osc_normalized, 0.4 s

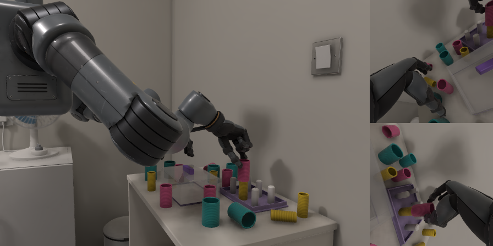R 585 -209 121, 27 -43 -86, 93 35 12, 16, tips 16 22 124, 25 66 125, 6 44 64, -13 42 57. L 502 56 96, 0 0 -100, -100 0 0, 96, tips 17 13 122, 29 -106 124, 6 -107 125, -18 -107 121. Camera 26 -845 319, 49 87 -10, 87 -49 1

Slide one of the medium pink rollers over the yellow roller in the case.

[-0.005, -0.001, -0.212, 0.000, 0.000, 0.000, 0.96, 0.000, 0.000, 0.000, 0.000, 0.000, 0.000, 0.000, 0.000, 0.000, 0.000, 0.000, 0.000, 0.000, 0.000, 0.000, 0.000, 0.000, 0.000, -1.00, 0.000, 0.000, 0.000, 0.000, 0.000, 0.000, 0.000, 0.000, 0.000, 0.000, 0.000, 0.000]
